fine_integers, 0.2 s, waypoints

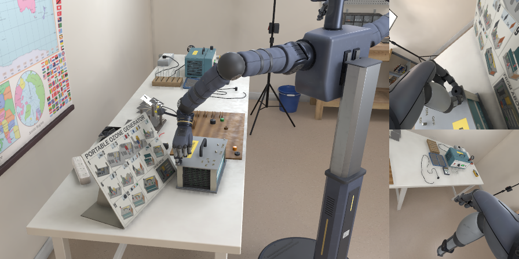R 363 -410 544, 0 0 -100, 100 0 0, 96, tips 15 -12 123, 21 106 124, 4 106 125, -13 107 122, -28 104 102. L 217 660 130, 0 -1 -100, 70 -72 1, 9, tips 16 -30 124, 16 -62 125, 7 -45 63, -10 -43 56, -22 -41 51. Base. Camera -927 1446 909, 72 -55 -42, -60 -80 0
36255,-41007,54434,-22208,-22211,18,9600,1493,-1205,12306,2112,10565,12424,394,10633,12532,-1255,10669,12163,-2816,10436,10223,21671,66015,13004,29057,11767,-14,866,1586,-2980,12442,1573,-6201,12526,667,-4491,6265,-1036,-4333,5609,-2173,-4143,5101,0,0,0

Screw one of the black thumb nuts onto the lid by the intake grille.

36109,-41072,54452,-22210,-22214,-2,9600,1492,-1200,12307,2112,10562,12425,393,10631,12533,-1256,10666,12164,-2816,10434,10224,21497,65956,13092,29756,9863,-32,0,1765,-6319,10998,2129,-3151,11071,660,-4449,6307,-1013,-4325,5587,-2117,-4108,5091,5,0,1
